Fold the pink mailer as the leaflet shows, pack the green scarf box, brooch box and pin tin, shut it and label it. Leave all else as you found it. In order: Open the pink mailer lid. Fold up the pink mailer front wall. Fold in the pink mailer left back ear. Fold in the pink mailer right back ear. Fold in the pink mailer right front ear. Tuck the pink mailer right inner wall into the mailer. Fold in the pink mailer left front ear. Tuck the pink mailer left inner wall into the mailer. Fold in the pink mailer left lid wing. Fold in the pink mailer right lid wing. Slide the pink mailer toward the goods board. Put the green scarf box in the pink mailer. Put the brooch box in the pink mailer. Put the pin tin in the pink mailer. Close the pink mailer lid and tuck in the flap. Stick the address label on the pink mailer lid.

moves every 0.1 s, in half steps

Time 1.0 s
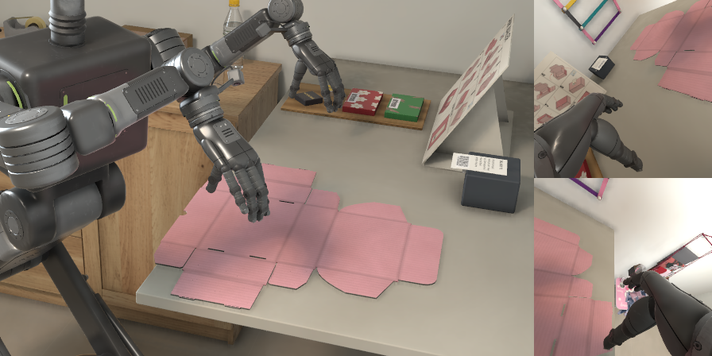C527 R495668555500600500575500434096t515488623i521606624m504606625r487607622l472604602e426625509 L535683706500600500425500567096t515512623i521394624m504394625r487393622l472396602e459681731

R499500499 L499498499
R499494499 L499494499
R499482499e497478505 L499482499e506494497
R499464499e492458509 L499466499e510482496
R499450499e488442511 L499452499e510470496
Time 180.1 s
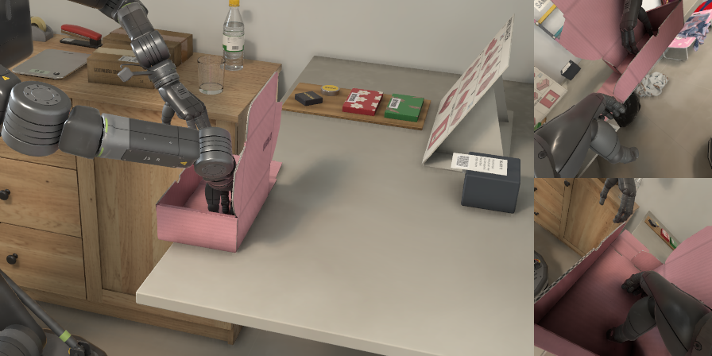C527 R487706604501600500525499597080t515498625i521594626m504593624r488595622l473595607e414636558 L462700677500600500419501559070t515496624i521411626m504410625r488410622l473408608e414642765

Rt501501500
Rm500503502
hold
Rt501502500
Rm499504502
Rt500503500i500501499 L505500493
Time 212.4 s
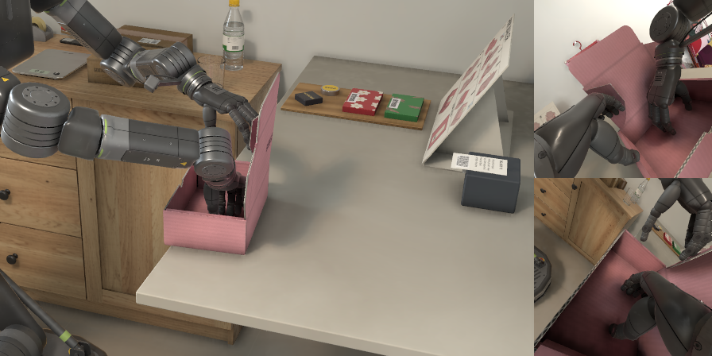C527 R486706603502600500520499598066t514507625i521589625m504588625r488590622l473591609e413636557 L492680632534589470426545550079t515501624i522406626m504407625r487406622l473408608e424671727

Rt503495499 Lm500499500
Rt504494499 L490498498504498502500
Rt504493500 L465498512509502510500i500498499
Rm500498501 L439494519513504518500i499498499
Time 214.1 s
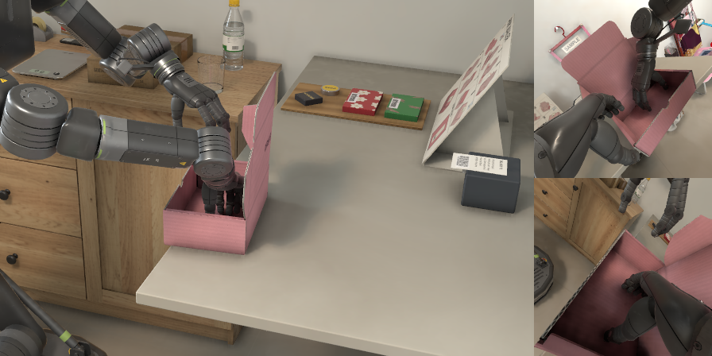C527 R485704602500600500520500598087t518494624i521596626m504596627r488596622l473593608e413635555 L473679638518597483420524556080t515501624i521406625m504406625r487406622l473408608e423671729

R496394496t498503500m500501499e499440466
R490394482500504503500e494440463
R482410459501506504500t499502500e481452455
R477442429503510506500m500499499e470470449
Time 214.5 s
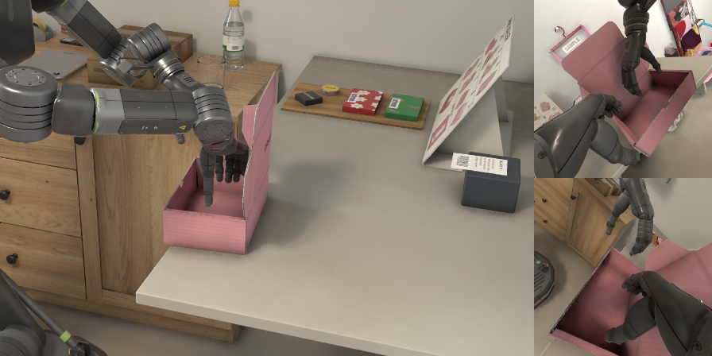C527 R484684598499600500522500597085t516497624i521596625m504597626r488596622l472596607e411624547 L473679639518597483420524556080t515501624i521406625m504406625r487406622l473408608e423671729

R471472405504514507500e461484444
R466486393502516509500
R466486393502518509500 L502500493501502501500
R468486395504520510500 L513508475507512505500
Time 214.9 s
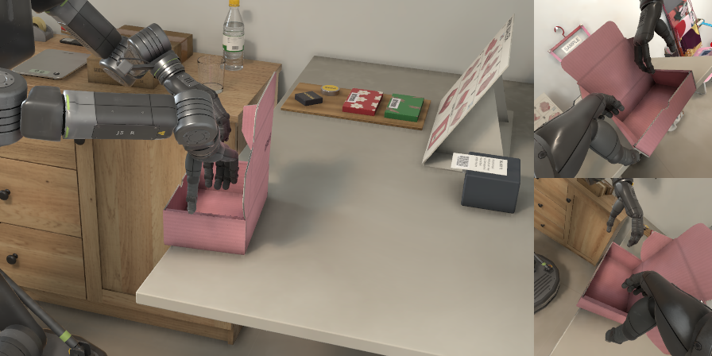C527 R478680579494600502532500595084t515497624i521596625m504596625r488596622l472596607e402622536 L474679638517597483421524556080t515501624i521406625m504406625r487406622l473408608e423671728

R472486394507522510500 L525516456514522509500
R481488391508530512500e462490467 L537522440519532512500
R495488392506540513500 L541528431520536514500
R516488407509550513500 L541534431519540515500
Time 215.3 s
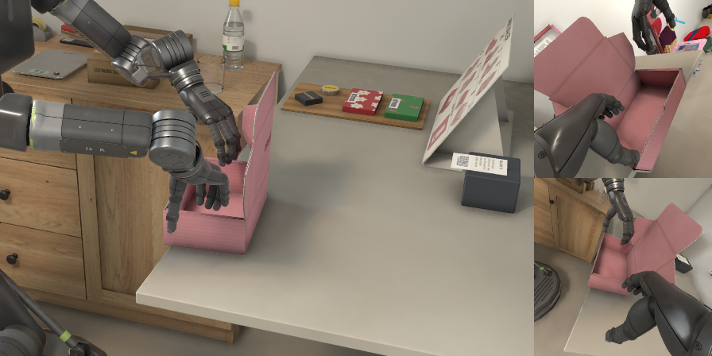C527 R474678558488599508551499586084t515497624i521596625m504596625r488596622l472596607e395620529 L480684628507599493431510572080t515501624i521406625m504406625r487406622l473408608e433666718

R538488428509556510500 L536542438516540512500
R561492454510558505500 L528558456511542506500
R572492484507554502500 L519572473505540503500
R563494522506542500500 L512576487501536501500
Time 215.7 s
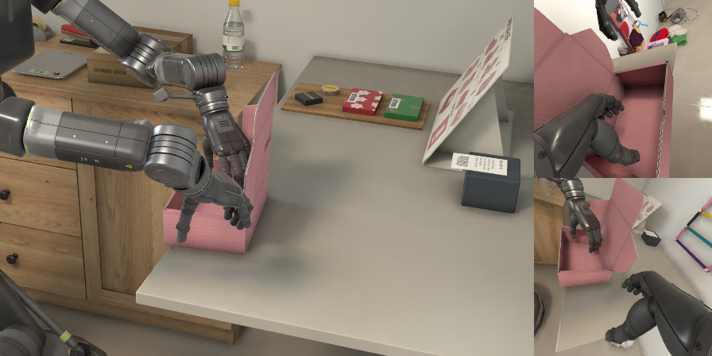C527 R483676547487597519576497565084t515497624i521596625m504596625r488596622l472596607e397621531 L485693619500600501451499587080t515501624i521406625m504406625r487406622l473408608e439662707

R544494552503526500500 L507568493500530500500
R525496567e509490510 L501552499499518499500
R512498562499504499500 L499536501499508499500
R503498540 L497528503
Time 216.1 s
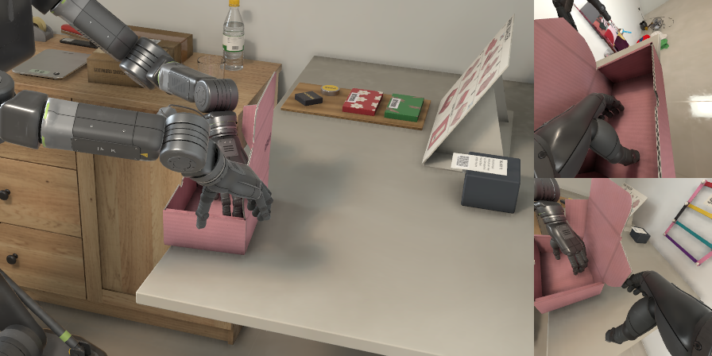C527 R491676558490597523586497551084t515497624i521596625m504596625r488596622l472596607e400620533 L487706617500600501467499594080t515501624i521406625m504406625r487406622l473408608e438663705

L497528503
hold
L497526505
Lt500498501m500496502
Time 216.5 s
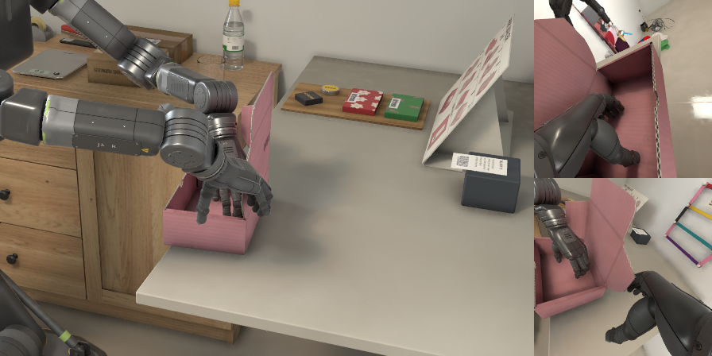C527 R491676560491597523586496551084t515497624i521596625m504596625r488596622l472596607e400620533 L487706616501600500467501594080t515503624i521406625m504408624r487406622l473408608e438663704

hold
Lt500497501i500500501m500495502
Lm500494502
Lt500496501m500493502
R504498502
Lm500492502
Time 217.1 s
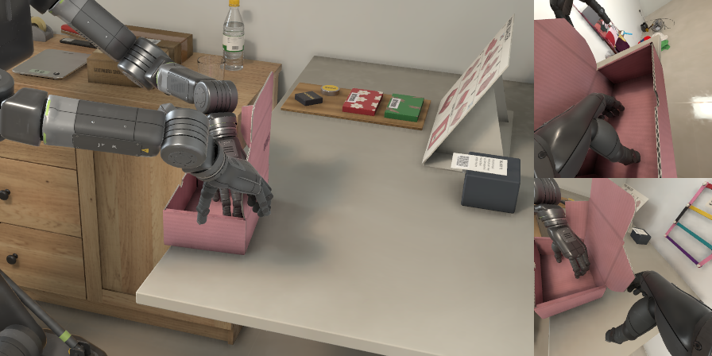C527 R491676560491597523586496551084t515497624i521596625m504596625r488596622l472596607e400620534 L487706616501600499467501594080t515502625i521406626m504408625r487406622l473408608e438663704

Lm500492502
Lt499496500m500491502
Lt499498500i500498499
R500500500 Lt500495501i500501500m500498501
R487500504501500499500 Lt500489501i500504500m500501500
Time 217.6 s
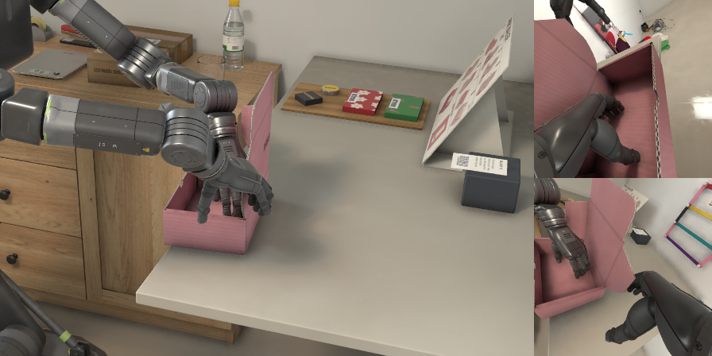C527 R491676560491597523586496551084t515497624i521596625m504596625r488596622l472596607e401620534 L487706616501600499467501594080t515501625i521406626m504408625r487406622l473407608e438664704

R466502507503500497500 Lt500490501
R450504516505504493500 Lt500491501
R443504529506508489500 Lt500493501i500501501m499499501
R446506545505514485500 Lt500494501
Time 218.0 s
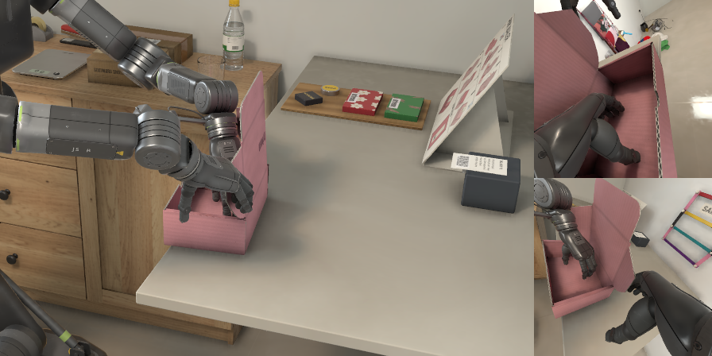C527 R482677563497597526587490548084t515497624i519597625m504596625r488596622l472596607e391620526 L487706616501600499467501594079t515502625i521408626m504409625r487406622l473407608e438663704

R454506560505516482500 Lt500496500i500499500
R472506562503516479500e463480477 Lt500494501i500500499
R488504556503514479500i503501500e485478489 Lt500490501i500502500m500500501
R500504548500514479500e496474496 Lt500491501i500501500m500499501
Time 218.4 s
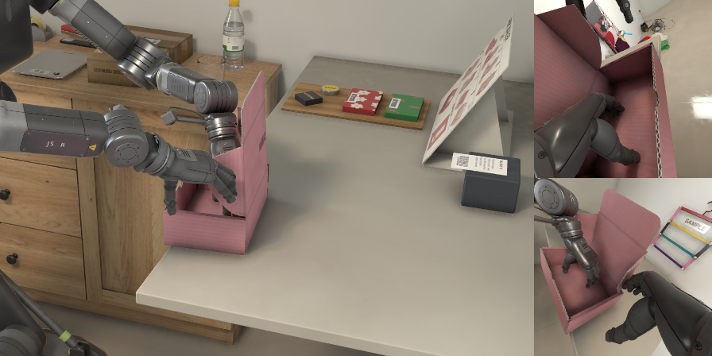C527 R477678573513596526590477537083t515497624i520595626m504596625r488596622l472596607e382617520 L487706616501600500467501594079t515502625i520408626m504409625r487406622l473407608e438663704

R502506547498512480500e503486500 Lt500493501
R503506543497510481500i503503500 Lt500495501i501500500m500498501
R508506539498510483500i503503499 Lt500496500i501499500
R512504532498512483500 Lt500497500
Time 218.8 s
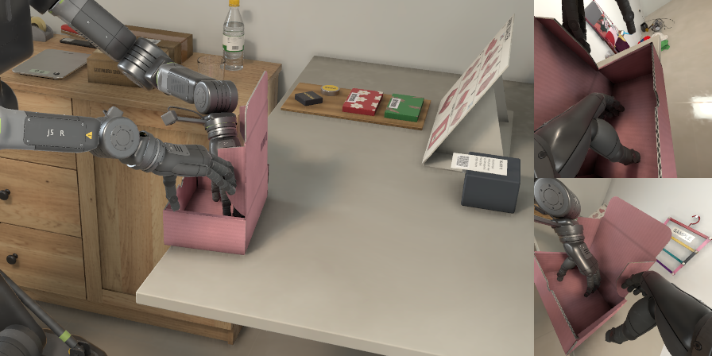C527 R478679580525594524589468531084t515497624i521595626m504596625r488596622l472596607e382619520 L487706616501600500467501594079t515502625i521408626m504409625r487406622l473407608e438663704

R515506529495514483500i502503499 Lm500498501
R518506529494516481500
R529508536493522480500e499604535
R535506533493524480500i500503500
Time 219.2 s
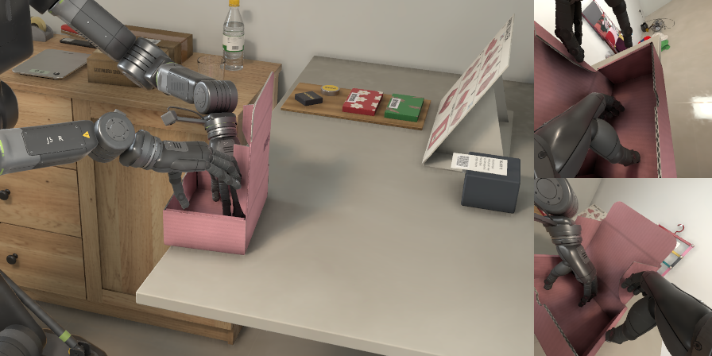C527 R482680586541590516588457521084t515497624i522596625m504596625r488596622l472596607e380636524 L487706616501600499467501594079t515502624i521407626m504408625r487406622l473407608e438664704

R527504521495518486500i500504500
R507500507497508494500 Lm500498501
R479498500497500508500 Lt500498501
R452496500496498517500i499502499 Li500499500
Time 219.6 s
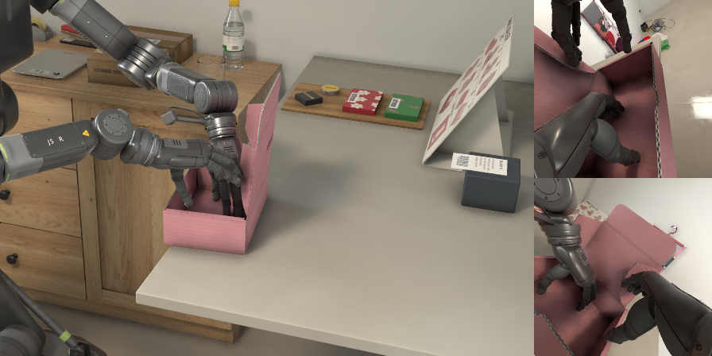C527 R481680588542590512588456518085t515497624i522598625m504596625r488596622l472596607e380643527 L487706616501600499467501594079t515502624i521407626m504408625r487406622l473407608e438663704

R430494503496496525500 Lt500498500
R420494504496496528500i499500500
R426492502494496527500i500499500
R440496502495496521500i500498501
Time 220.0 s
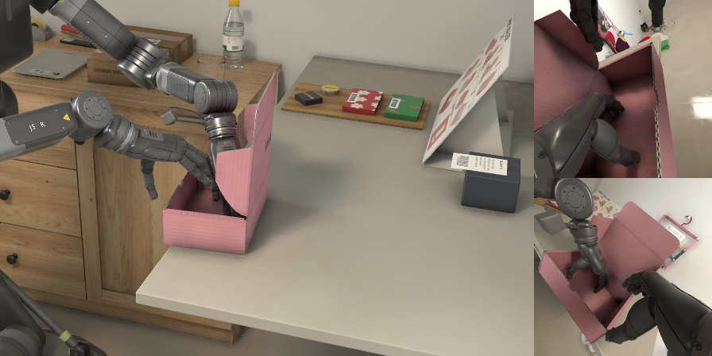C527 R466679588527596510594471521085t515497624i521598625m504596625r488596622l472596607e376636522 L487706616501600499467501594079t515502624i521407626m504408624r487406622l473407608e438663704

R467498500496498514500i500498500
R489500499
hold
hold
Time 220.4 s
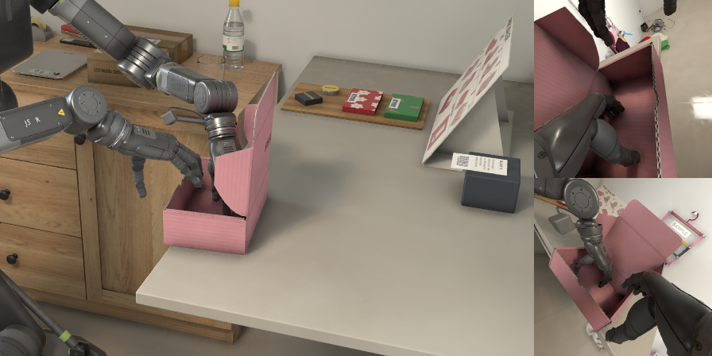C527 R463679588523597509594476522084t515497624i521596625m504596625r488596622l472596607e375634521 L487706616501600499467501594079t515502624i521407626m504408624r487406622l473407608e438663704

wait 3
R504500502
hold
hold
R503500500
hold
Rt500501500i500498500m500499500l500499501 L495526507m500498501
Rt500507500i500492500m500493500r500494500l500494502 L495508507r500499500
Rt500512500i500487500m500488500r500489500l500489503 L495484507t500499501i500498500m500497501l500497499
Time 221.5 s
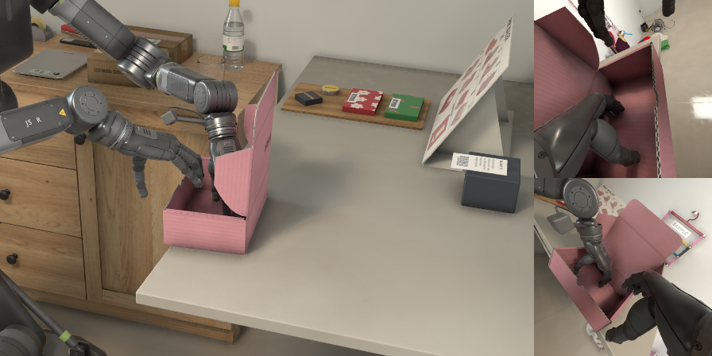C527 R463679588523597509595476522080t515499625i521594625m504595625r488595622l473594607e375634521 L487706617501600500467501594079t515501624i521406626m504407624r487405622l473407608e438663704

Rt500511500i500487500m500488500r500489500l500491502 L495454510503496503500t500501501i500498500m500497501r500498500l500496498
Rt500511500i500487500m500488500r500489500l500489501 L494424511501490501500t500502500i500498500m500498500
Rt500511500i500488500m500488500r500488500l500488500 L486418526500480500500
Rt500510500i500488500m500488500r500488500l500489500 L478428538500468500500
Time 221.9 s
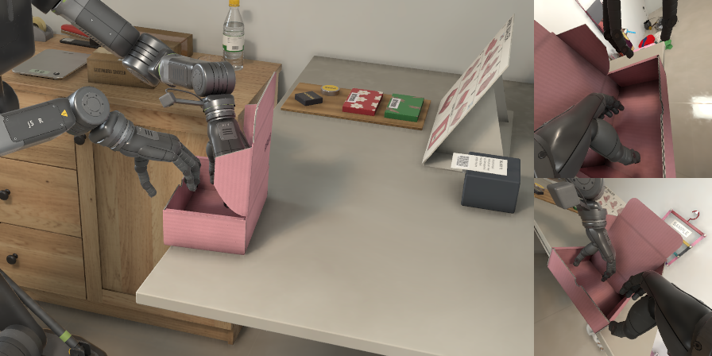C527 R464679588523597509595476522050t515513625i521577625m504579625r488581622l473580610e375634521 L486695619500600501461499592083t515502624i521404626m504404625r487404622l473406607e440661707

R499502523499508501500t500510500i500488500m500488500r500488500l500489500 L475442547500460500500l499497499
R503508551496516504500t500510500i500496500m500489500r500488500l500496500 L475452547500458500500
R505518571494522503500t500510500i500495500m500495500r500494500l500495500e565540549 L476456557500458500500
R506528570494524503500t500501500i500498500m500499500r500495500l500496500 L476460572500460500500e487498555
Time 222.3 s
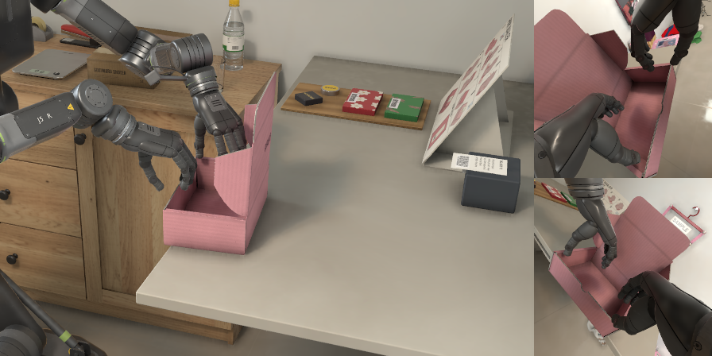C527 R464680594522597506596478516029t515523625i521568625m504566625r488568622l472571609e382638526 L482686626500600500440500580084t515503624i521404626m504404625r487404622l473403606e438662715

R503540551496518501500t501512497i500490498m500496499 L478466589500466500500
R500546527t500503500i500498500m500498500 L484474603500474500500
R498550507t501513497i500495499m500496499 L490484608500484500500
R497550500t499496501i500503501m500501500 L491488610501488501500
